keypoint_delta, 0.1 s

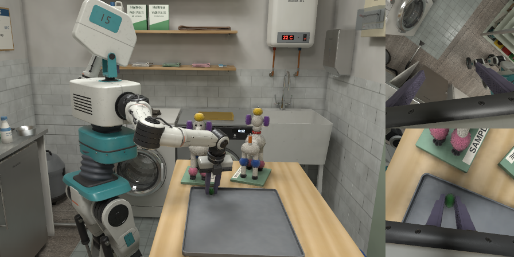R 79 597 1278, -7 94 33, 98 0 19, 24. L -484 183 2041, 0 100 0, 68 0 -73, 128. Base. Camera 621, 0 25 97, 100 -1 0

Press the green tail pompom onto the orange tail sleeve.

R500500500505500501495500499 B500500500
